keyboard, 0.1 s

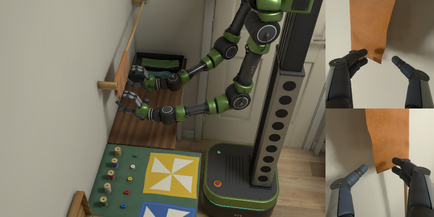R -167 1223 1600, -85 -53 -1, 53 -85 1, 55, tips 0 -36 145, 12 36 147, -12 35 147. L -193 1221 1399, -83 -53 19, -52 85 12, 55, tips 0 37 145, 12 -36 147, -12 -35 147. Base. Camera 1506, 0 68 74, 100 0 0

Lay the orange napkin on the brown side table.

R> a1 r2 x1 L> a1 r2
